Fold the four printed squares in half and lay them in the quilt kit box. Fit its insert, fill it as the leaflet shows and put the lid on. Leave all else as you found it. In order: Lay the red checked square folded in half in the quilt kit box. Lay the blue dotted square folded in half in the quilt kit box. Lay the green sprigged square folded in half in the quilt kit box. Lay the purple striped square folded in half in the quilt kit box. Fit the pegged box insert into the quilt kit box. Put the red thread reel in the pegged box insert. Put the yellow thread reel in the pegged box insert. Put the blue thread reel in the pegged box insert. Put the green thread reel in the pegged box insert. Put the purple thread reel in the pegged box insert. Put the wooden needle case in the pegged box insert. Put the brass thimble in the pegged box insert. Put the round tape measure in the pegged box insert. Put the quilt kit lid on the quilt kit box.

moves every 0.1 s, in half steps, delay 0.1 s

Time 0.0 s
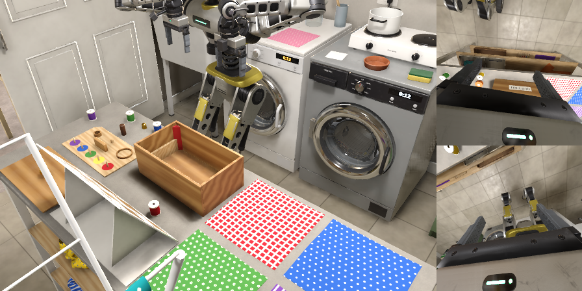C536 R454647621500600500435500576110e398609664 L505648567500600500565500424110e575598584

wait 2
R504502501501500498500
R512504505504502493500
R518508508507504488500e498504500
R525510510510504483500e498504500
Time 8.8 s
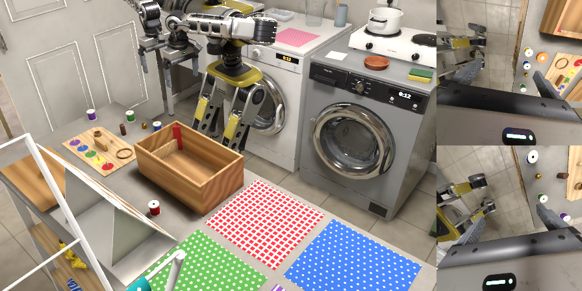C536 R435657600500600500424500435110e403599665 L461658570500600501424500435110e532608555

L502500500500500500500
hold
hold
hold
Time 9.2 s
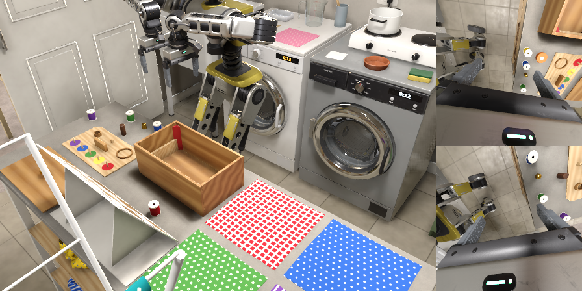C536 R435658600500600500424500435110e403599665 L461658570500600500424500435110e532608555

B500500503
B501500508
B502500515
B502500522
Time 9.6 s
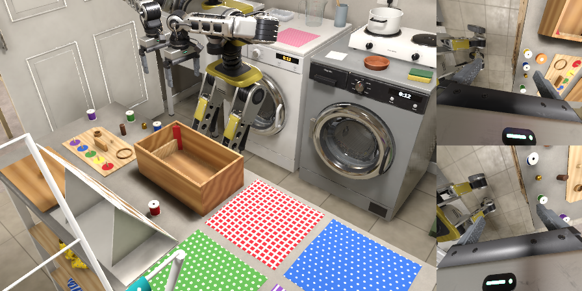C536 R436658599500600500425500434110e403599664 L463657569500600500425500434110e533608555

B502500529
R502500500 B503500536
R502500500 B504500542
B505500548
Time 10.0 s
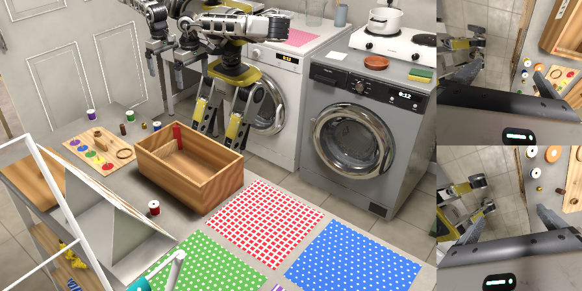C536 R443658593500600500432500427110e403599655 L472657566500600500432500427110e542608558

L502500500 B505500553
L502500500 B505501558
B506501563
R502500500 B507500567
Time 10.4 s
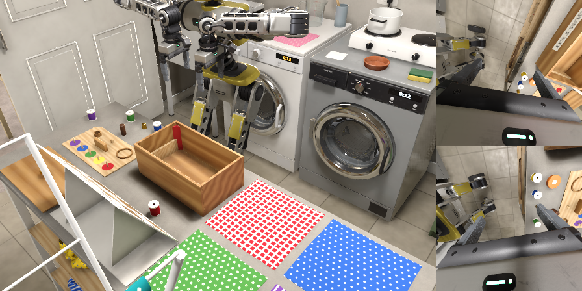C536 R457658583500600500445500416110e407599638 L490658561500600500445500416110e560608565

B507500571
B507501575
B507501577
L502500500 B507500579
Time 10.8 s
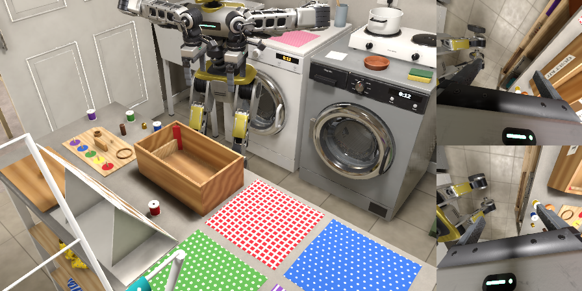C536 R476658574500600500465500406110e415599617 L514658560500600500465500406110e580608579

B507500581
B507501582
B508501582
B508500582
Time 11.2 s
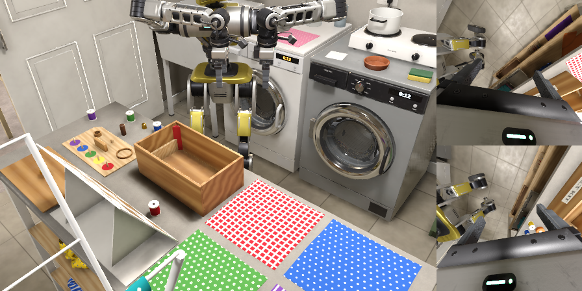C536 R500658570500600500490500401110e430599596 L540658566500600500490500401110e599608601

B508500581
B507501580
B507501578
B507501575
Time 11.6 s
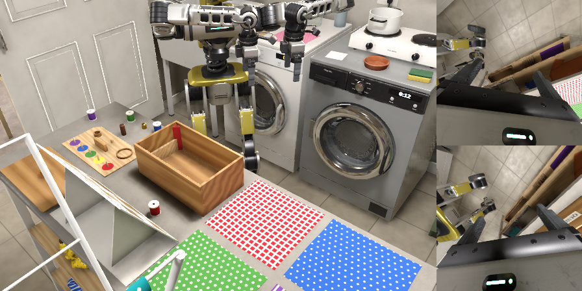C536 R524658571500600500515500401110e449599579 L564658577500600500515500401110e612608626

B507500572
B506500569
B506500564
B506500560
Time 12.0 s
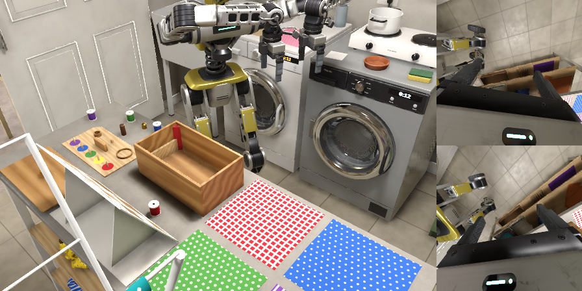C536 R544658577500600500536500407110e470599568 L581658592500600500536500407110e618608651

B505500555
B504501549
B504501544
B504500538
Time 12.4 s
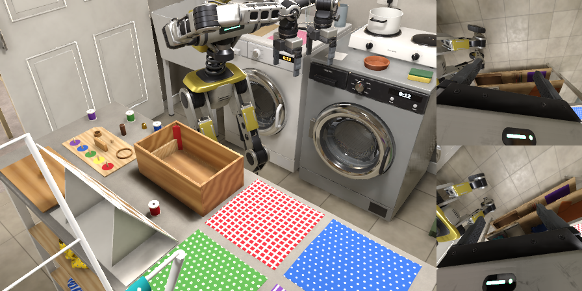C536 R558658585500600500551500414110e487599564 L592658605500600500551500414110e619608670

R500500498 L500500498 B503500531
B502500524
B502500518
R498500499 L500500498 B501500511
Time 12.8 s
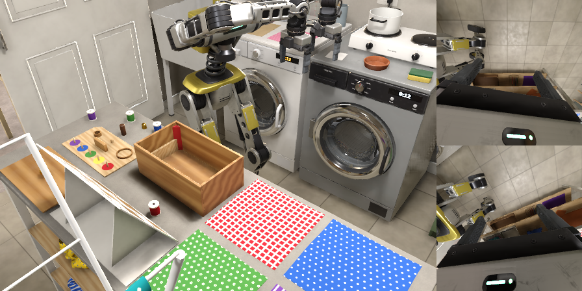C536 R565658590500600500559500419110e498599562 L598657613500600500559500419110e618608681

B501500505
B505500501
B512500499
B521500499
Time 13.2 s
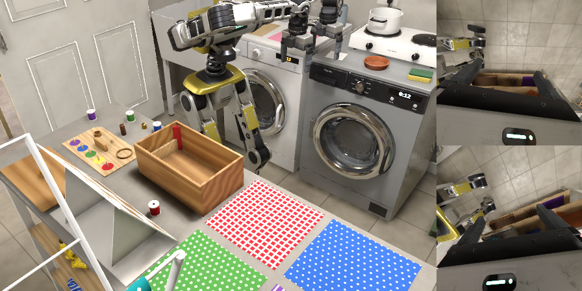C536 R566657589500600500560500420110e500599561 L599657613500600500560500420110e618608683

B530500500
B539500500
B546500500
B552500500
